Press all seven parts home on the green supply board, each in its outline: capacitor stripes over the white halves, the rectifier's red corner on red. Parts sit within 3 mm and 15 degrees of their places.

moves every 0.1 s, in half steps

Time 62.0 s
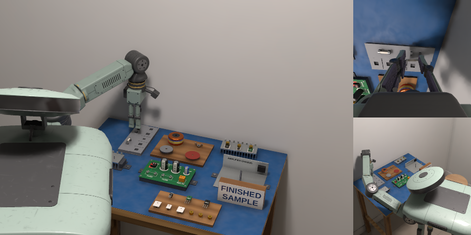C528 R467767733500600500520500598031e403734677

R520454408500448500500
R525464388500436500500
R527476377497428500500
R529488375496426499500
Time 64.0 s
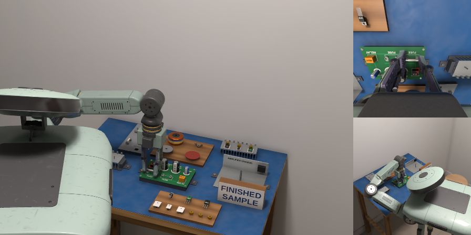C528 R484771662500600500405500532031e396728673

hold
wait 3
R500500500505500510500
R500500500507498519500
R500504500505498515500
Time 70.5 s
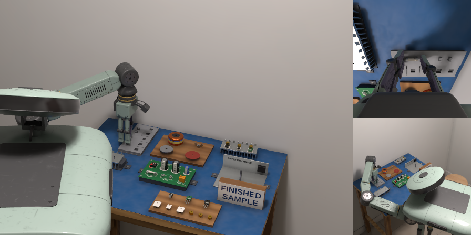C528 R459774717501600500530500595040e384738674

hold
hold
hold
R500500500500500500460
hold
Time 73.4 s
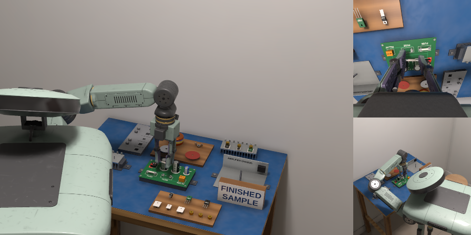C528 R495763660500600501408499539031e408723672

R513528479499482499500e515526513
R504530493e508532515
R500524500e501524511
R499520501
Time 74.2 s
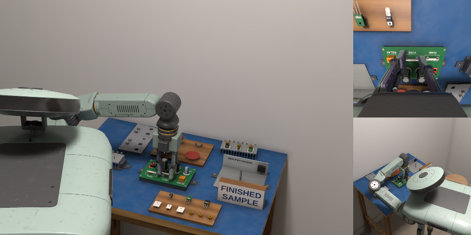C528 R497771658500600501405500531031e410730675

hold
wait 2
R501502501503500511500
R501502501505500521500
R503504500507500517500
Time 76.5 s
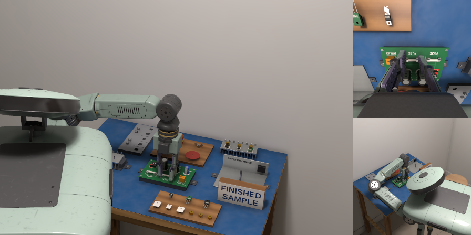C528 R497773658500600501405500532031e410730675

R500498500500500500510
R500498500500500500509
hold
hold
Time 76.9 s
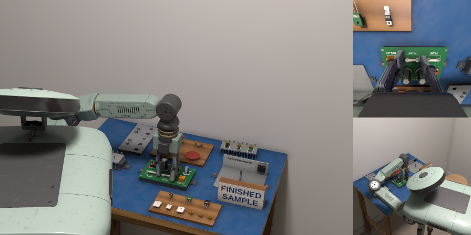C528 R497773658500600501405500532040e410730675

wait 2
R500490500
R500478500
R500460500
R500444500500500500540
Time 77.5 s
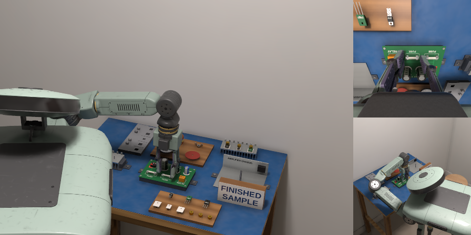C528 R497768658500600501405500531040e411728674

R500432500500500500540
R500424500500500500540
R500422500500500500540e515472484
R500422500500500500540
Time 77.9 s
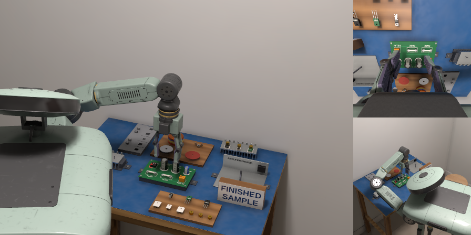C528 R497753658500600501405500531063e412721671

R500428500500500500540
R500436500500500500540
R500454500500500500540
R500470500
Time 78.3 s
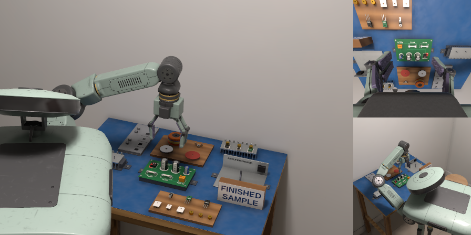C528 R497740658501600500405500532098e415716667

R500484500
hold
hold
hold
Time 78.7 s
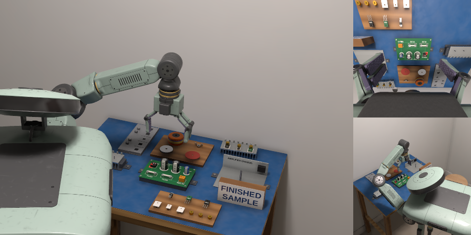C528 R497738658500600500405500532120e415715666

hold
hold
hold
hold
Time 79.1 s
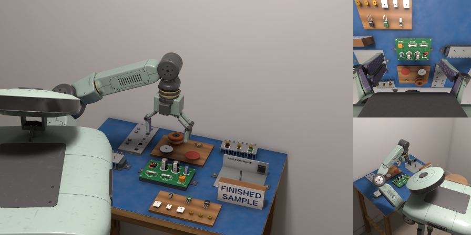C528 R497738658500600500405500532120e415715666

hold
hold
hold
hold
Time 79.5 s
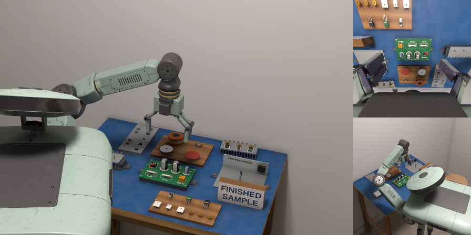C528 R497738658500600500405500532120e415715666

done
